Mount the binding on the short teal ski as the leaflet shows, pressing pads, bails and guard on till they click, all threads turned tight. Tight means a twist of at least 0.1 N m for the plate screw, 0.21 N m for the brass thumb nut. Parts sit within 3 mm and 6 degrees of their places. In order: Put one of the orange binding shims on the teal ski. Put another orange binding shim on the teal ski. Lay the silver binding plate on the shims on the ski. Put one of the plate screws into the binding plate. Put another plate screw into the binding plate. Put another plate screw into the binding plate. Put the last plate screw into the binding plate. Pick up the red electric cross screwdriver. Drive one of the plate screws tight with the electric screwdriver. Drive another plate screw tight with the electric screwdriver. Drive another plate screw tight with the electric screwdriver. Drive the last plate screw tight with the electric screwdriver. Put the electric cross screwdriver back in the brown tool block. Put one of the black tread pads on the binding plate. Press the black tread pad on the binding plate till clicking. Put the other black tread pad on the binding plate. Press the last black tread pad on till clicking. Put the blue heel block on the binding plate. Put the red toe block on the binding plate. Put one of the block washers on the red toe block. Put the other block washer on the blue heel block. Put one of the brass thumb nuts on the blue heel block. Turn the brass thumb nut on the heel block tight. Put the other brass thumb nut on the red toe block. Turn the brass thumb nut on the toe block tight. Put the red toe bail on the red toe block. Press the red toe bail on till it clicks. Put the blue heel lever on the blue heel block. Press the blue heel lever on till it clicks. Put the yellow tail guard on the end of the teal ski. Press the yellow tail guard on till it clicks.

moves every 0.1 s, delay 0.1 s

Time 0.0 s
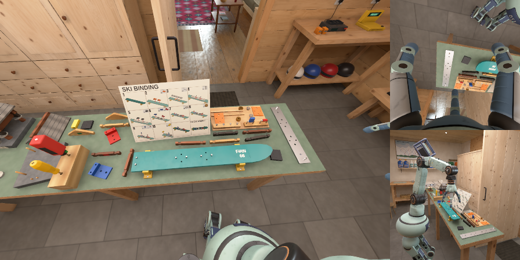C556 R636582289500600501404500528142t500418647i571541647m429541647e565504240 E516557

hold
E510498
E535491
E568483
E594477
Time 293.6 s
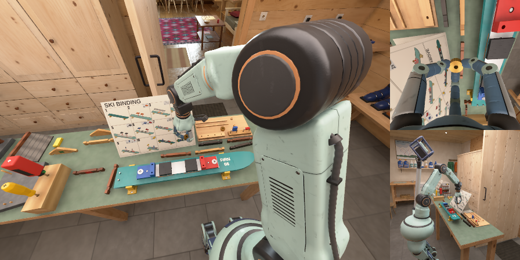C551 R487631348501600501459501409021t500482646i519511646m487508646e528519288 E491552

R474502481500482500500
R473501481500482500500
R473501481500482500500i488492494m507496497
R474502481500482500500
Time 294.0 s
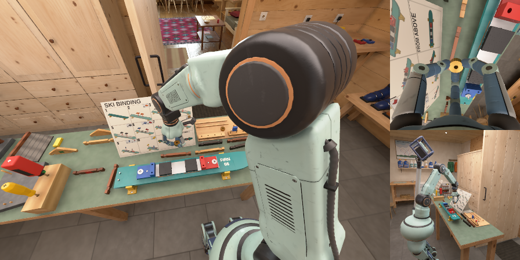C551 R476631340501600500485501401021t500482646i519511646m487508646e524519286 E491552

R474502480499482500500
R474502480499482501500
R474502481500482501500
R474502481500482500500
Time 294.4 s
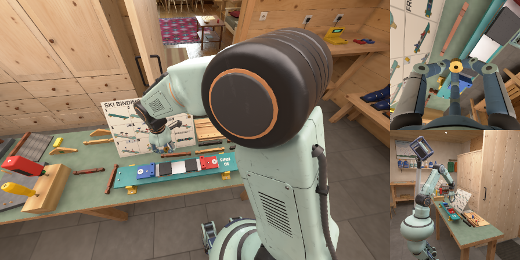C551 R465632331501600500512500401021t500482646i519512646m487508647e518520284 E491552

R474502481500483500500
R474502481500482500500
R474502481499482500500
R474502481499482500500
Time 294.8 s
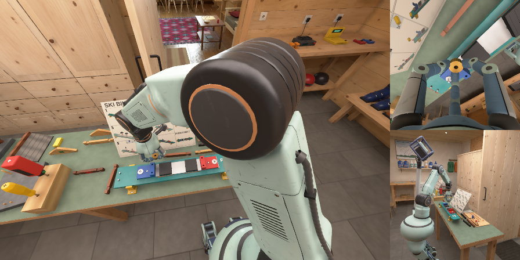C551 R453633323501600501538500408021t500482646i519512646m487508647e513522282 E491552

R474503481500482501500
R475505481500483501500
R478506483500485500500
R484507488500489500500
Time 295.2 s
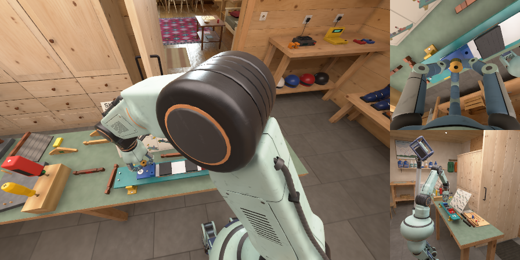C551 R442635314500600501561500421021t500482646i519512646m487508647e506524280 E491552

R490505493500493500500
R496504497
R498502499
R499500500500500501500
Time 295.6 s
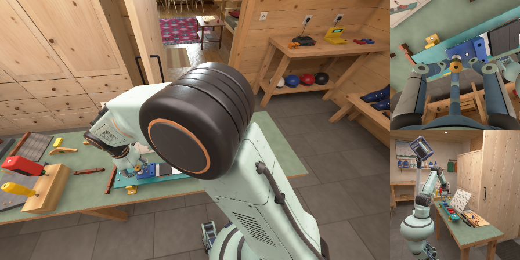C551 R437637311501600501570500429021t500482646i519512646m487508647e502526279 E491552

R500500500
hold
hold
hold
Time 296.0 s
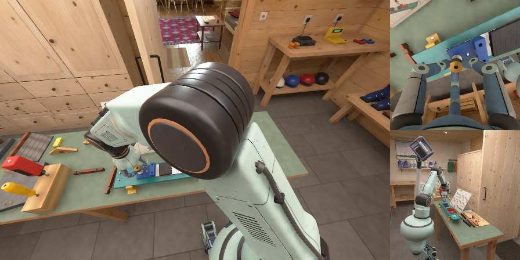C551 R437637311500600501570500429021t500482646i519512646m487508647e502526279 E491552

hold
R501502499
R501504499499500500500
R501505499
R501505500
R501504499
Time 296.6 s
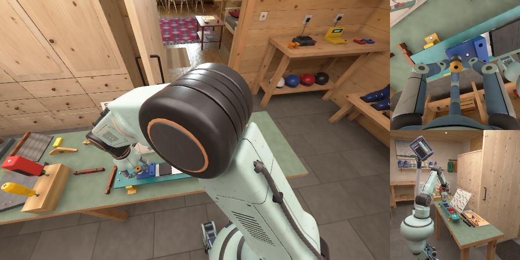C551 R437639310500600500570500429021t500482646i519512646m487508647e502527280 E491552

R501504499
R500505500
R500505501
R500505500
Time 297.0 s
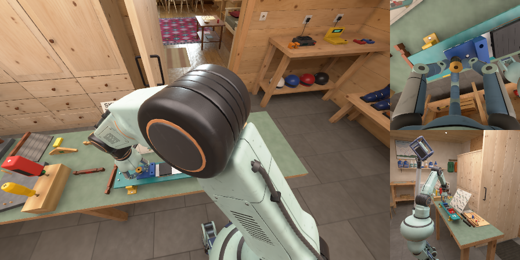C551 R437641310500600500570500429021t500482646i518512646m487508647e501527280 E491552

R500504500i488491493m508497496
hold
R500500500
hold
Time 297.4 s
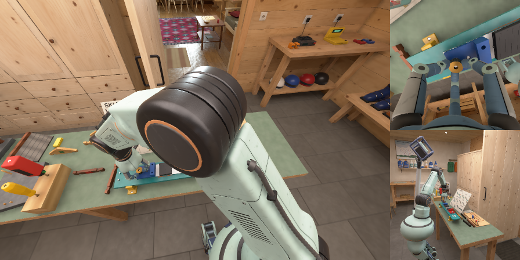C551 R437642310500600500570500429021t500482646i518512646m487508646e501528280 E491552

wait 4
R501500500500524499500
R500499501500548499500t500510496i487490493m509497496
R500500502500558500500
R501500501501559500500i486491493
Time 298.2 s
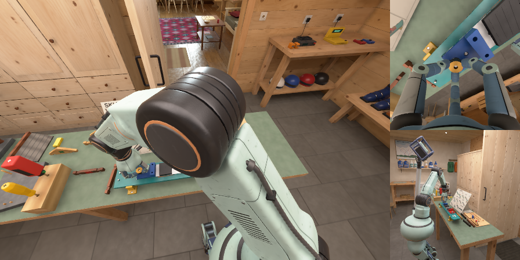C551 R437642311501600500533500406021t500482646i519511646m487508646e501528280 E491552

R502499501501560500500m509496496
R502500501500559500500
R502500501500559500500
R502500500500559500500
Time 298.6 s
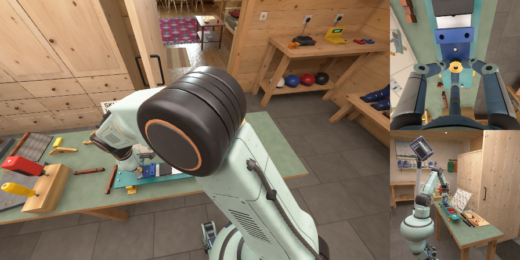C551 R437642311500600500448500415021t500482646i518511646m486508647e501528280 E491552

R503500500500559500500
R503500499500559500500
R502500499500558500500
R502500498500558500500
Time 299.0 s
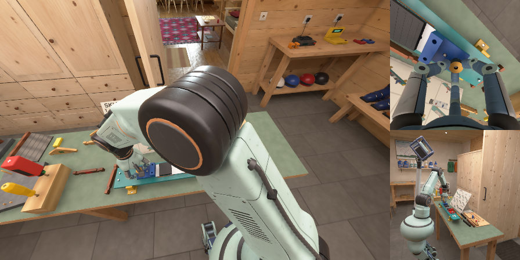C551 R438642312500600500401500486021t500482646i518512646m486508647e501528281 E491552

R502500498500558500500
R502500498500559500500
R501500497500559500500
R501500497500559500500
